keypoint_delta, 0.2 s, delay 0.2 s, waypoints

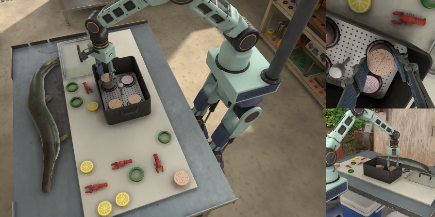R -241 869 813, -2 100 -4, -83 0 56, 52. Base. Camera 957, 1 81 59, 100 -1 0

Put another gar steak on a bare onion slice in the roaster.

R501521501509501493489501506 B500500500
